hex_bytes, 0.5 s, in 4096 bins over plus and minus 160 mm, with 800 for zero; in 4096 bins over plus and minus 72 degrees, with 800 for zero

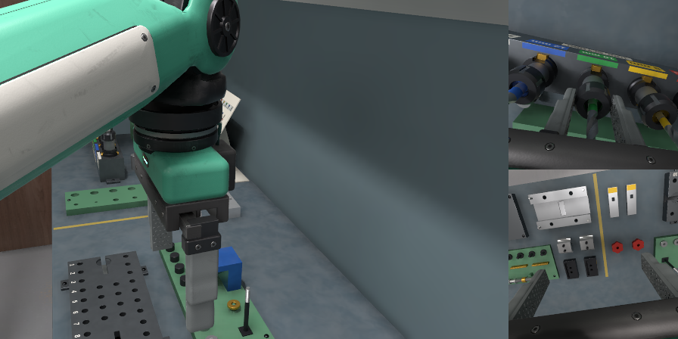R -54 234 331, 0 100 0, -42 0 91, 110. L -473 422 1429, 0 100 -1, -42 1 91, 41. Base. Camera 568, 2 38 93, 100 -6 0

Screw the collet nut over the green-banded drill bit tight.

80080080080080080000080780E8017FC804E35B68800800800
